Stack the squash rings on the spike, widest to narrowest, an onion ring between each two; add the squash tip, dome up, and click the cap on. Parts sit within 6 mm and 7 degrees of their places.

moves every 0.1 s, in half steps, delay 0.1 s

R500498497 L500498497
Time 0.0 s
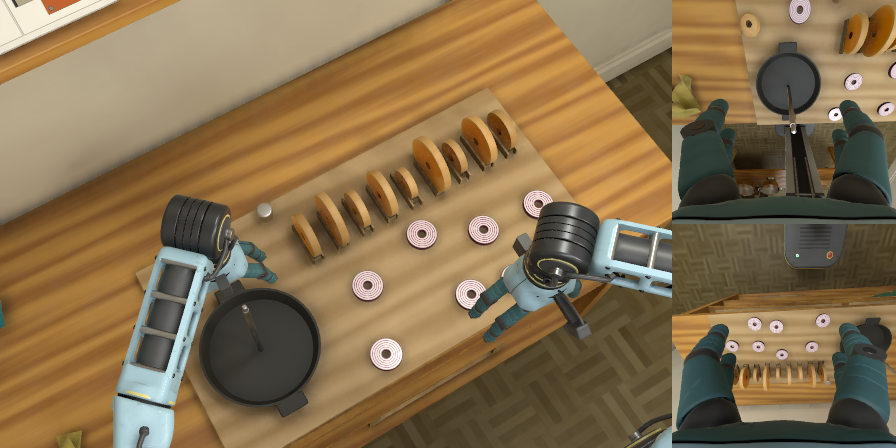C567 R565768336500600499412500452112t519434631i519566631m481566631r481434631e636706308 L461778344500600500588500548111t519566631i519434631m481434631r481566631e450735268

L490500497
L474500494
L455500491
R500500497 L439498488
L428498486
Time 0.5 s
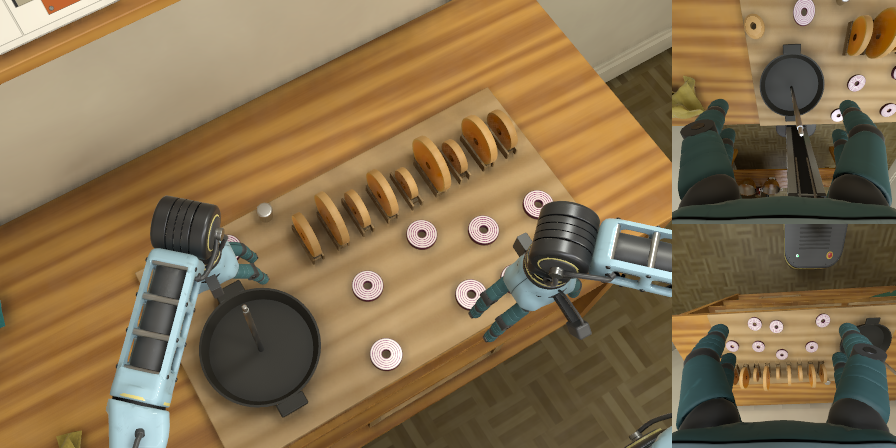C567 R565767336500600499412500452112t519434631i519566631m481566631r481434631e636706308 L456778343500600500588500548111t519566631i519434631m481434631r481566631e450735268

L422500486
L427500487
L434500488
L452498491
L472498492
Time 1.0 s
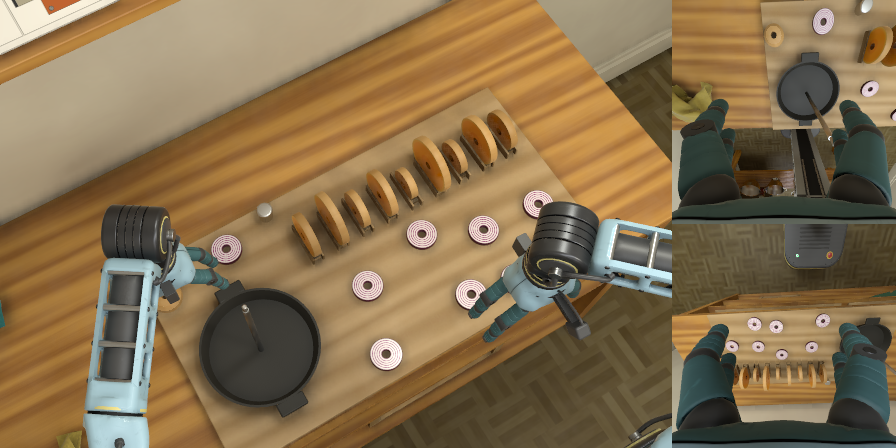C567 R565768336500600499412500452112t519434631i519566631m481566631r481434631e636706308 L442778341500600500588500548111t519566631i519434631m481434631r481566631e447736266

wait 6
L501498496
hold
hold
hold
B501499505
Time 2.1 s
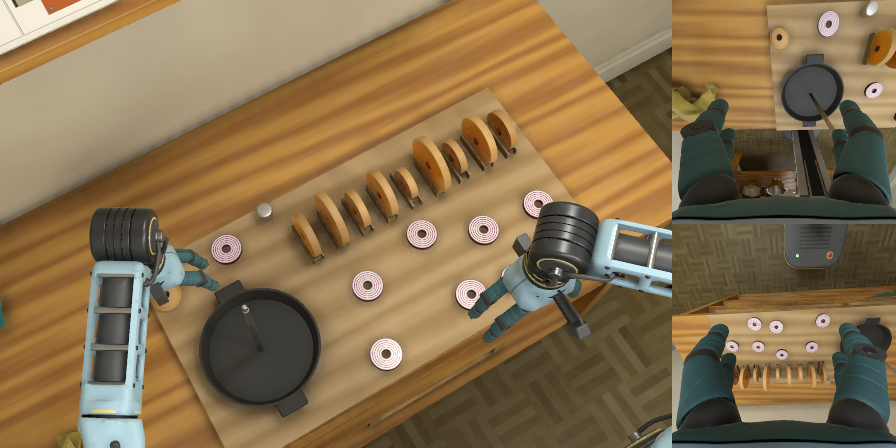C567 R565768336500600499412500452112t519434631i519566631m481566631r481434631e636706308 L440778341500600500588500548111t519566631i519434631m481434631r481566631e446736265

B505497517
L500500497 B509493533
B513490547
B517489559
B519488566
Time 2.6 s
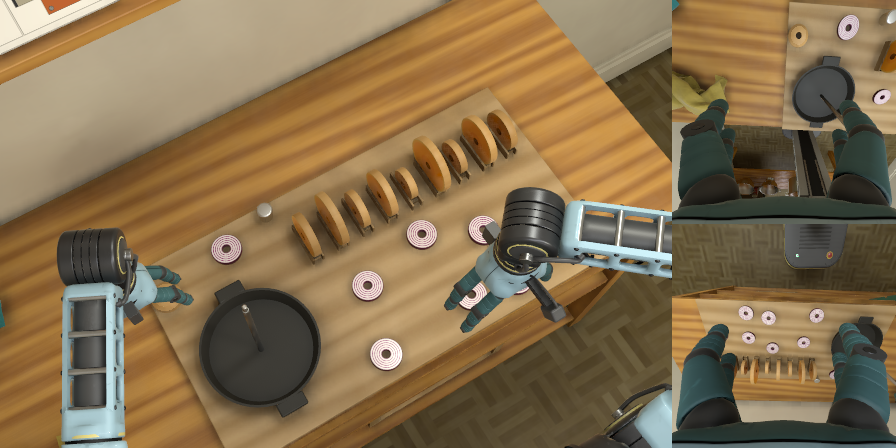C567 R554768342500600499418500443112t519434631i519566631m481566631r481434631e629706319 L430778332500600500582500557111t519566631i519434631m481434631r481566631e445736260

B520487569
B519487568
B518488563
B515490553
B511492539
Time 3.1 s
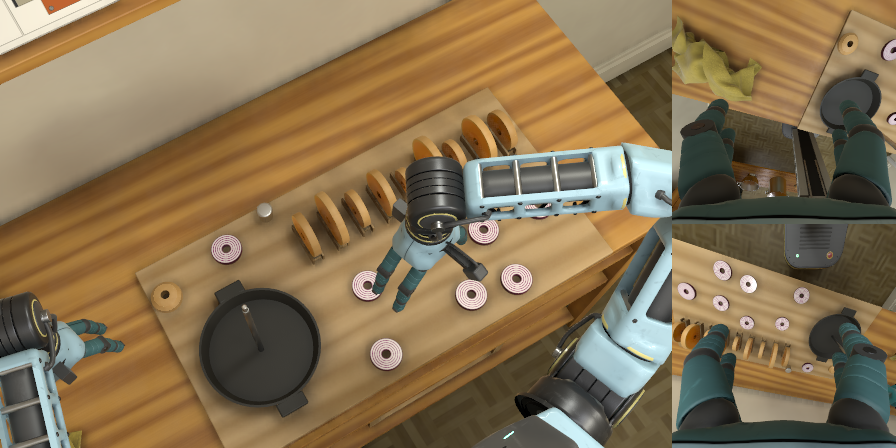C567 R528768350500600499434500425112t519434631i519566631m481566631r481434631e606706347 L409778311500600500566500575111t519566631i519434631m481434631r481566631e442736244

B506495523
hold
hold
hold
hold
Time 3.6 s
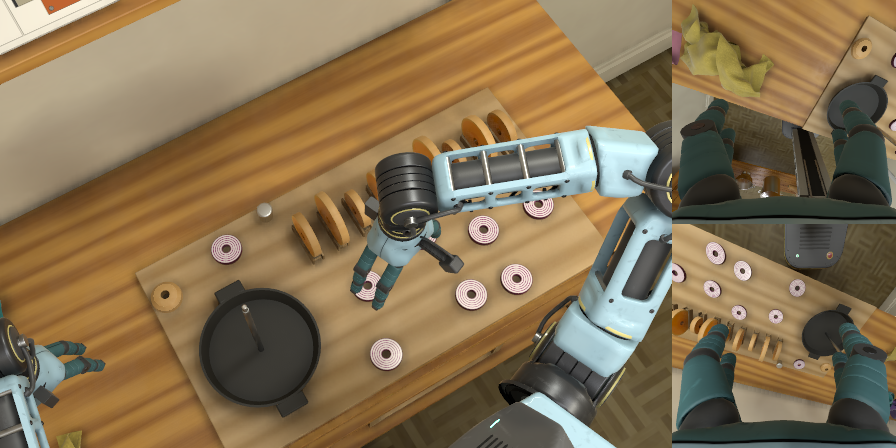C567 R522767351500600500439500421112t519434631i519566631m481566631r481434631e598706354 L406777305500600500561500579111t519566631i519434631m481434631r481566631e442736238

hold
hold
hold
hold
hold
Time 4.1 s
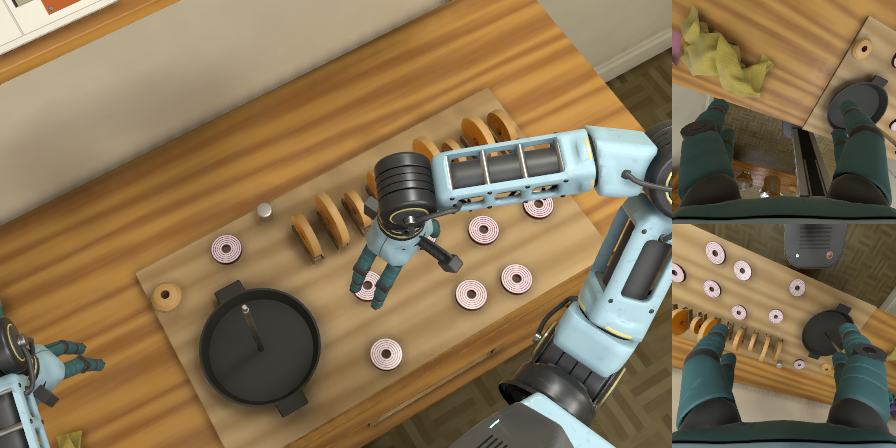C567 R522768351500600499439500421112t519434631i519566631m481566631r481434631e598706354 L406778305500600500561500579111t519566631i519434631m481434631r481566631e442736239

R498500499499500502500
R490506499496500505500 L501500498
R477516502492502512500e495502506
R463526503487504521500e496506507
R445536506483506533500e497508510
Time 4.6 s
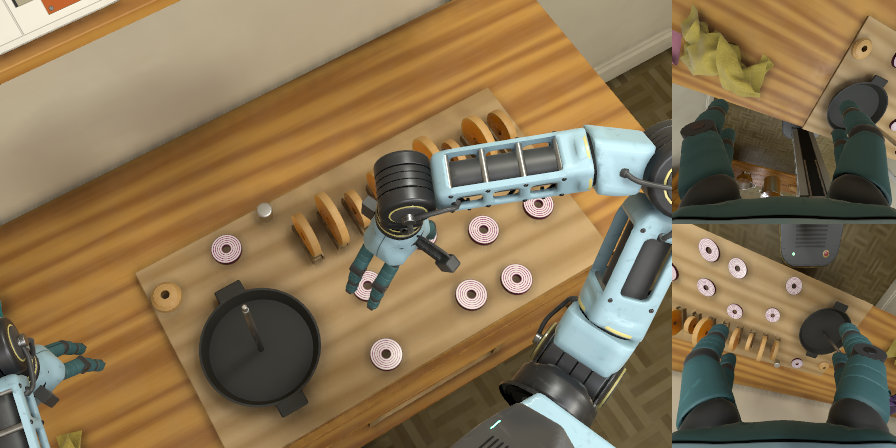C567 R519769351497600497438496421112t519434631i519566631m481566631r481434631e598706355 L406778305500600500561500579111t519566631i519434631m481434631r481566631e442736239

R430542511479510543500e498512514
R417546521477514554500e499518520
R408548537478520563500e500520521
R404546554480528570500e500524524
R408544577486536575500e502528525
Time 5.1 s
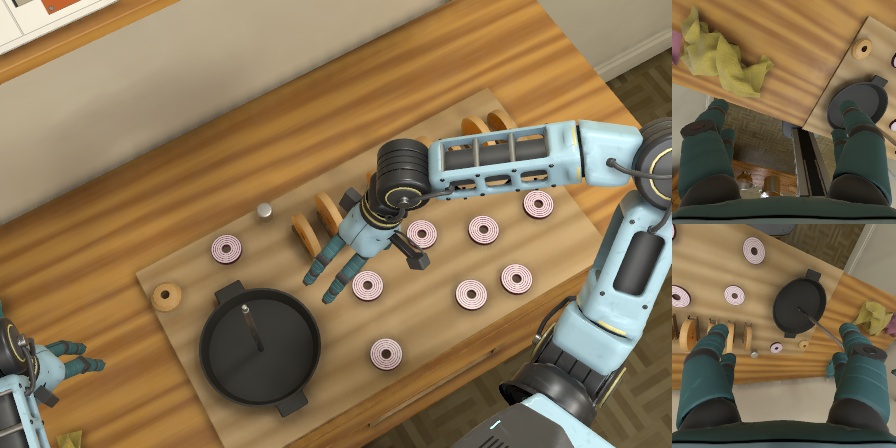C567 R503778355466593484438465429112t519434631i519566631m481566631r481434631e597709357 L406778305500600500561500579111t519566631i519434631m481434631r481566631e442736239

R419542601493544579500e502530525
R438540628502554578500e504532527
R465538652512562576500
R501538672521570571500e503532524
R540538681532578564500e502530520
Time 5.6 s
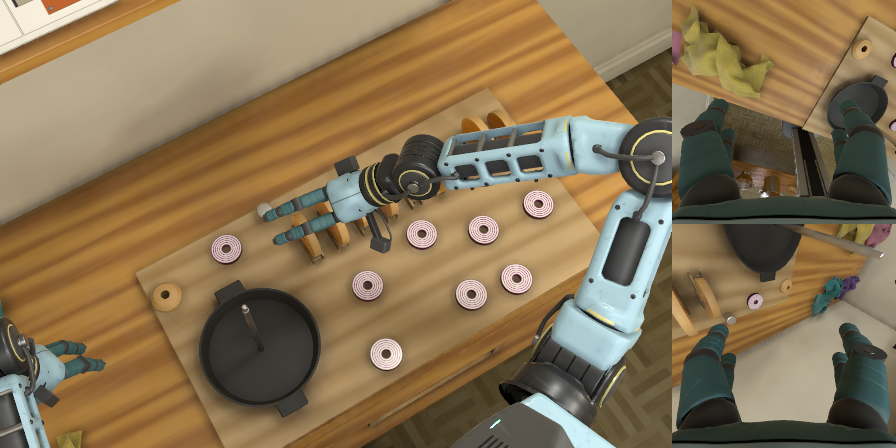C567 R488786377423564500445434449112t519434631i519566631m481566631r481434631e597715363 L406778305500600500561500579111t519566631i519434631m481434631r481566631e442736239

R581540685541582554500e500526518
R620538679549586542500e499526517
R652534664553586530500e499524517
R674528641555584518500e497524516
R686520614555580510500e498524514
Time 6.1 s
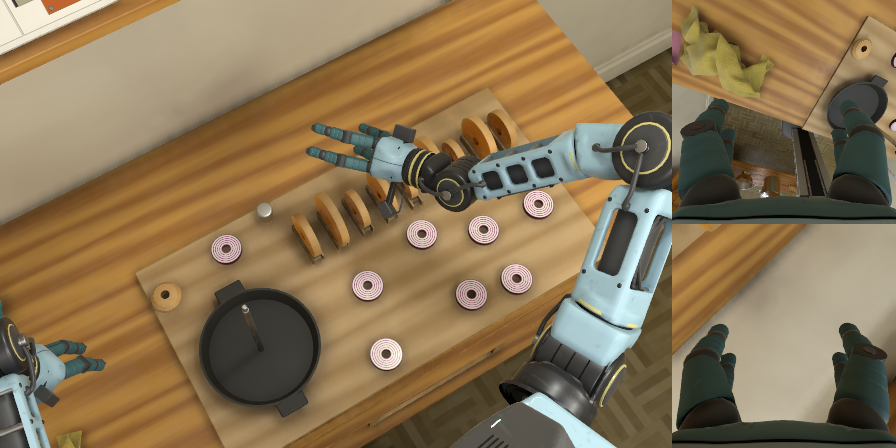C567 R505792413422529555444428459112t519434631i519566631m481566631r481434631e599721366 L406778305500600500561500579111t519566631i519434631m481434631r481566631e442736239

R687512586554574501500e500526513
R678504560551568499500e501526514
R660498537546558495500e502526513
R638494520541550493500e504524511
R610492507531540492500e506520508
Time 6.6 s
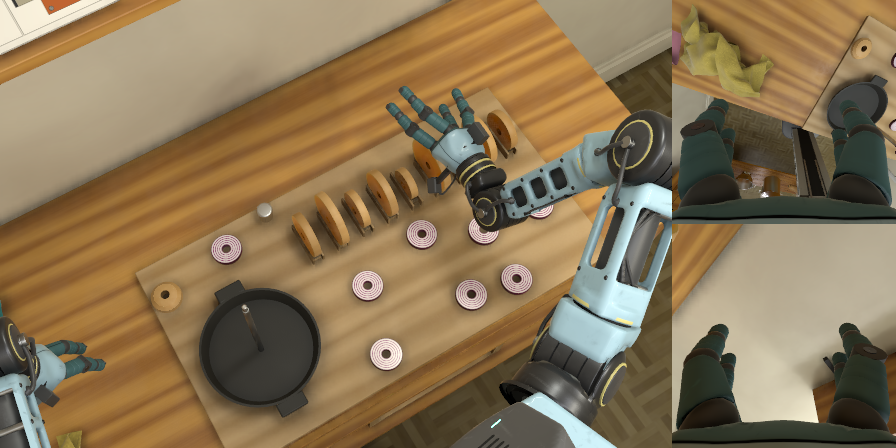C567 R539794430454504589428440465112t519434631i519566631m481566631r481434631e600724368 L406778305500600500561500579111t519566631i519434631m481434631r481566631e442736239

R578492501524528494500e505516507
R548494499514518496500
hold
hold
hold
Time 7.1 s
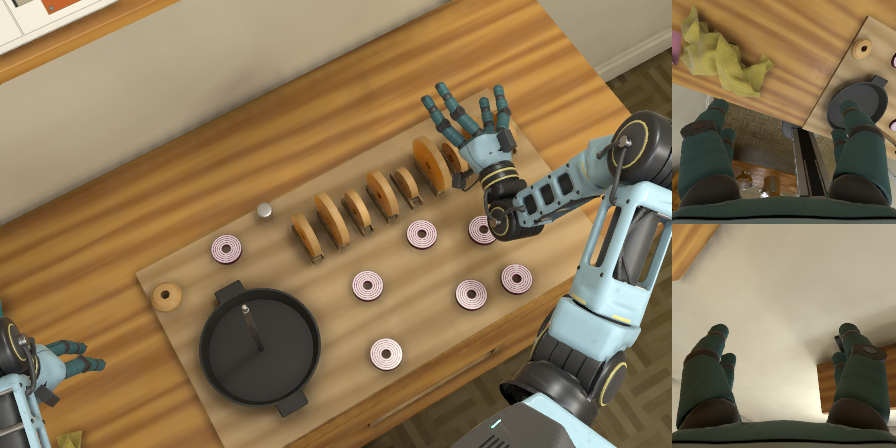C567 R552793431468494594421447470112t519434631i519566631m481566631r481434631e600726369 L406778305500600500561500579111t519566631i519434631m481434631r481566631e442736239

hold
R501498496
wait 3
R501496493
hold
hold
R501496496
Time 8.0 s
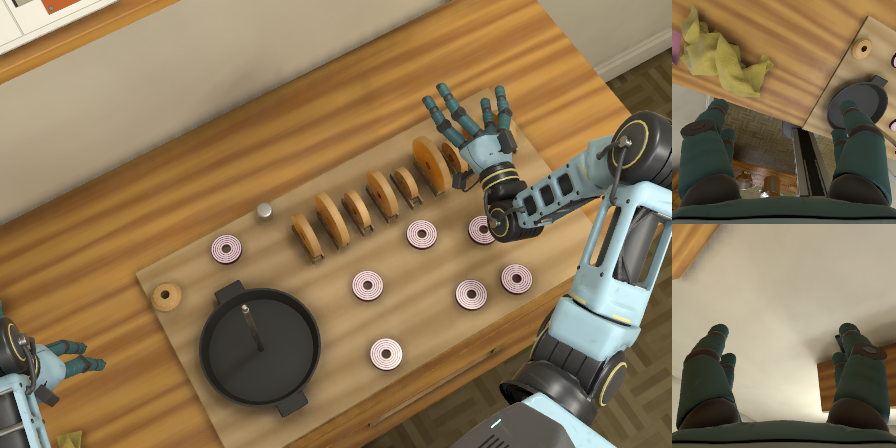C567 R552793430468494595421447470112t519434631i519566631m481566631r481434631e600726369 L406778305500600500561500579111t519566631i519434631m481434631r481566631e442736239

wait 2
R503496500502502501500
R508486509505508504500
R521470531509522508500e527522499
R540450555514542515500e548540496
R561438576513562522500e565566495
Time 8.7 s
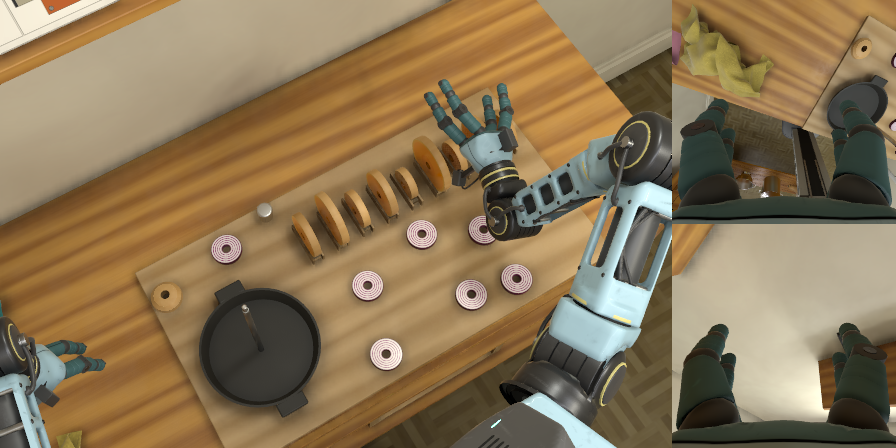C567 R553791432472491596421446472112t519434631i519566631m481566631r481434631e601727369 L406778305500600500561500579111t519566631i519434631m481434631r481566631e442736239

R582438586505580528500e569592496
R593452585489594538500e564620499
R589482574465596544500e543644505
R561520555439588553500
R511552533414568561500
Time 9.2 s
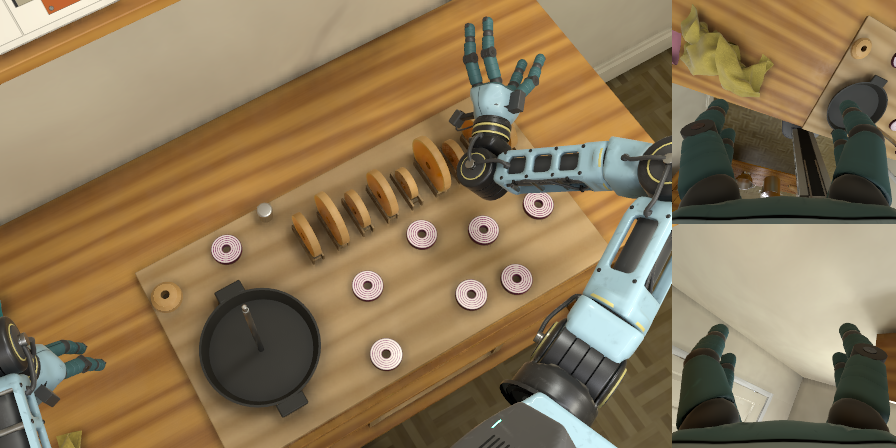C567 R570781449526491596428432513112t519434631i519566631m481566631r481434631e614744368 L406778305500600500561500579111t519566631i519434631m481434631r481566631e442736239

R453570512399540566500e438650526
R396570493393510569500
R353552475402482569500
R336526465417466563500
R348504462437460552500
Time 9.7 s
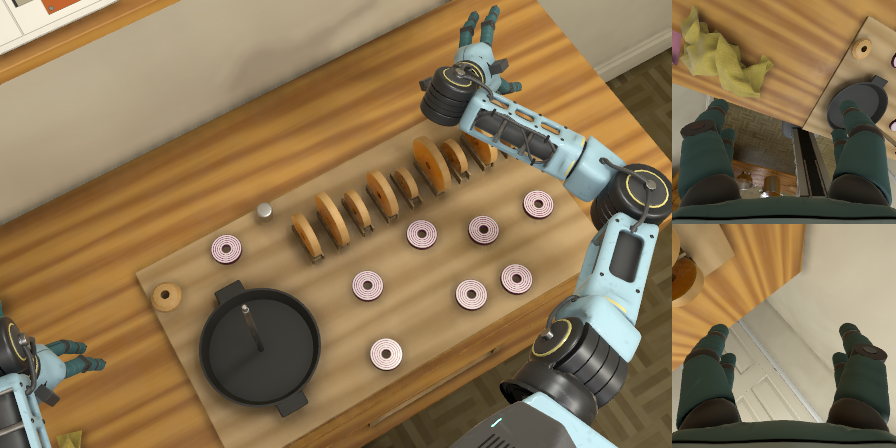C567 R562794452540561569467440573112t519434631i519566631m481566631r481434631e604771372 L406778305500600500561500579111t519566631i519434631m481434631r481566631e442736239

R381492467456464539500
R426490476475476523500
hold
hold
hold
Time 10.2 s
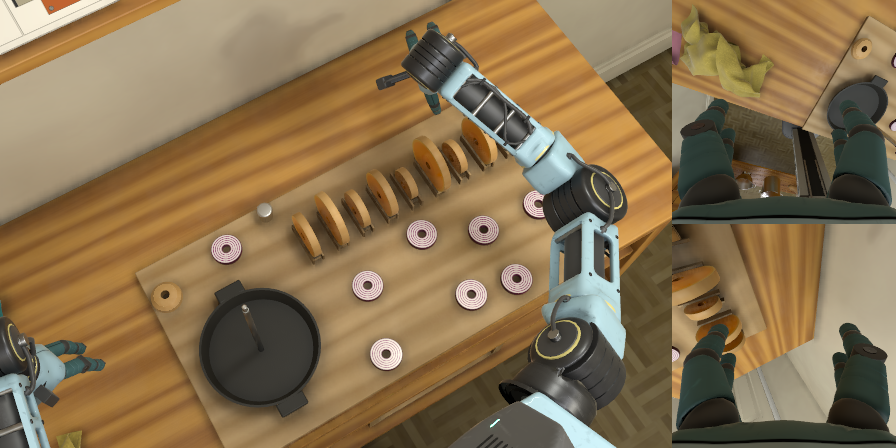C567 R539795446510586550465456582112t519434631i519566631m481566631r481434631e591776375 L406778305500600500561500579111t519566631i519434631m481434631r481566631e442736238

hold
R502500494
R501510480498498496500
R501522464495498490500
R501538443492496485500
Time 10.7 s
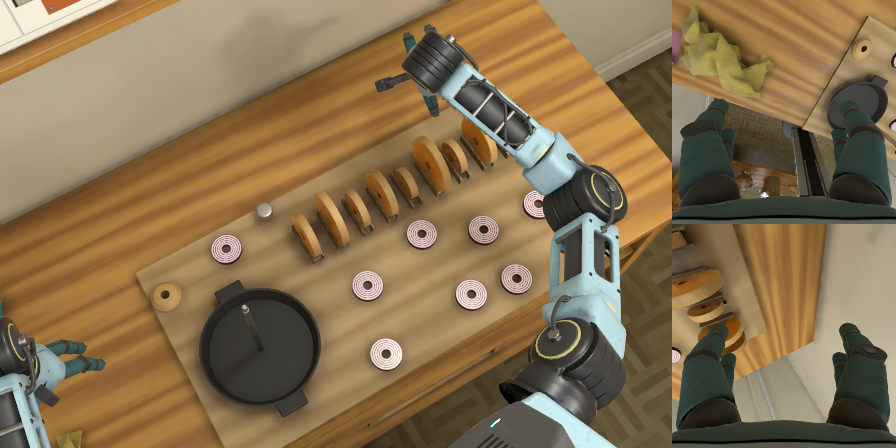C567 R539796445509586550464456582112t519434631i519566631m481566631r481434631e591776375 L406778305500600500561500579111t519566631i519434631m481434631r481566631e442736239

R500550426488496480500
R499560415487496476500
R500566408485496471500
R501568406485494471500
R501566409485494474500
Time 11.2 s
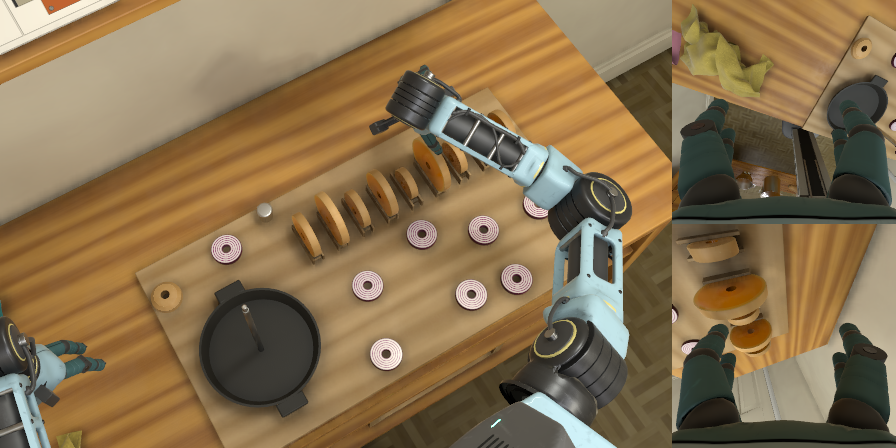C567 R539806430521587544456468584112t519434631i519566631m481566631r481434631e594779373 L406778305500600500561500579111t519566631i519434631m481434631r481566631e442736239

R501558419485496477500e497510497
R500548432487496481500e496500502
R501530453490498487500e495496503
R502516473e496498502
Re496498502
